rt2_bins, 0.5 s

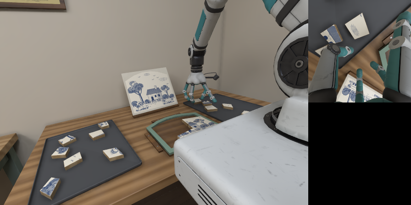R 586 -208 71, 0 0 -100, 17 99 0, 61, tips 0 -38 146, 111 -36 131, 23 31 146, -23 31 147, -113 -37 129. Base. Camera -8 317 341, 86 -38 -34, -43 -90 -9

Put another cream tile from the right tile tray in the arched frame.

0 177 72 114 128 128 183 157 128 128 128 128 128 128 128 128 128 128 128 128 128 128 128 128 128 128
